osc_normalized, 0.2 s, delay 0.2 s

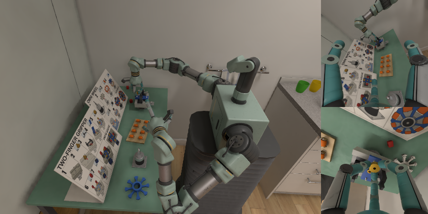R 590 -431 929, 0 0 -100, -12 -99 0, 20, tips 0 -18 146, 16 9 146, -15 8 146. L 416 33 1121, 23 -95 -23, -97 -20 -14, 142, tips 0 82 147, 71 -41 147, -71 -41 147. Base. Camera 360 703 1711, 3 -78 -62, -100 -6 3

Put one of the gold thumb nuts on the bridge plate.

[-0.004, -0.002, -0.032, 0.014, -0.014, -0.004, 0.93, 0.000, 0.000, 0.000, 0.000, 0.000, 0.000, 0.000, 0.000, 0.000, 0.000, 0.000, 0.000, 0.000, 0.000, 0.000, -1.00, 0.000, 0.000, 0.000, 0.000, 0.000, 0.000, 0.000, 0.000, 0.000, 0.000, 0.000, 0.000]
